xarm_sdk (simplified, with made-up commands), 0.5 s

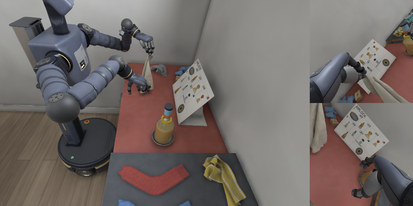R 459 -163 1003, 0 0 -100, 96 29 0, 74, tips 15 2 124, 24 91 126, 7 91 126, -10 40 66, -21 39 59. L 511 124 1092, 38 -18 -91, -82 39 -42, 0, tips 13 -42 125, 22 -50 126, 7 -49 125, -10 -43 56, -22 -42 51. Base. Camera 508 -848 1572, 5 72 -69, 100 0 8
right.set_servo_cartesian([459.4, -162.7, 1002.6, -180.0, -0.1, 107.1])
right.set_gripper_position(652)
right.move_thumb(14.8, 2.1, 124.0)
right.move_index(24.3, 90.9, 125.6)
right.move_middle(6.7, 90.7, 125.5)
right.move_ring(-9.6, 40.3, 65.9)
right.move_little(-21.5, 39.0, 59.5)
left.set_servo_cartesian([510.6, 123.9, 1092.0, -155.1, 0.3, -115.4])
left.set_gripper_position(0)
left.move_thumb(12.8, -42.1, 124.9)
left.move_index(22.1, -49.8, 125.5)
left.move_middle(7.1, -48.8, 125.1)
left.move_ring(-10.3, -43.4, 56.0)
left.move_little(-22.4, -41.6, 50.8)
base.move(0.0, 0.0, 0.0)

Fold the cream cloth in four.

right.set_servo_cartesian([459.2, -162.6, 1002.8, -180.0, -0.1, 107.1])
right.set_gripper_position(654)
right.move_thumb(15.4, 2.4, 124.0)
right.move_index(24.2, 91.1, 125.6)
right.move_ring(-9.6, 40.3, 66.0)
right.move_little(-21.3, 39.1, 59.5)
left.set_servo_cartesian([510.6, 123.9, 1092.1, -155.1, 0.3, -115.4])
left.move_thumb(17.9, -71.6, 111.1)
left.move_index(19.2, -34.3, 118.7)
left.move_middle(4.3, -35.9, 117.4)
left.move_ring(-10.4, -43.5, 55.8)
left.move_little(-22.1, -41.6, 50.7)
